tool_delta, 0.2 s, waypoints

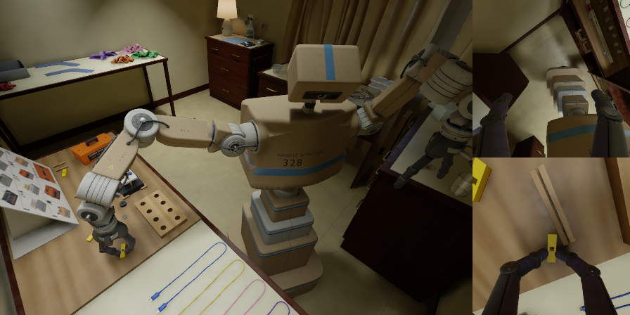R -359 727 387, 0 100 0, 96 0 29, 10, tips 0 -13 146, 0 14 146. L 521 443 455, 0 100 0, -96 0 -26, 126, tips 0 75 146, 0 -74 147. Base. Camera 1556, 1 64 77, 100 -2 0

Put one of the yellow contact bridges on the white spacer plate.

R500500492500500500490t500505498i500492497 L500500500 B500500500
